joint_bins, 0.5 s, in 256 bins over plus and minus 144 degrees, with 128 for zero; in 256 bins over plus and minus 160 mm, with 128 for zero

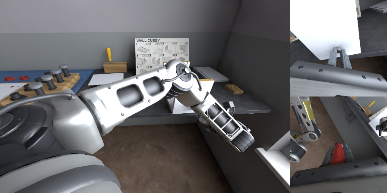R joints 14 73 -53 109 143 -47 20, 300 -172 758, 2 93 -38, 63 28 72, 27. L joints 91 1 -133 71 52 -106 -75, 565 193 845, 47 85 -23, 66 -52 -54, 12. Torso joints 324. Base. Head 46 35. Camera 102 63 1214, 57 58 -58, 71 -70 0

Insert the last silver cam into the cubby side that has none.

128 128 128 128 128 128 128 39 128 129 128 127 127 129 127 0 128 128 128 128 128 128
